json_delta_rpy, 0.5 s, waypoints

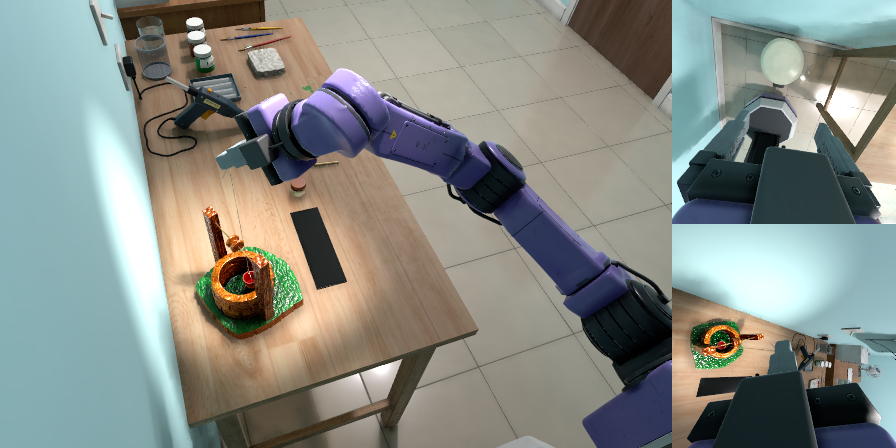R 567 -580 404, 56 -52 -64, 29 -61 74, 0. L 499 -54 192, 0 0 -100, 0 -100 0, 94. Camera 616 -86 881, -25 -57 -79, -94 33 5

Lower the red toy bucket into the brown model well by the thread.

{"right": {"position": {"x": -1.6, "y": -1.0, "z": -49.3}, "rotation": {"roll": 0.2, "pitch": 0.1, "yaw": 0.1}}, "left": {"position": {"x": -0.1, "y": 0.1, "z": 0.0}}}
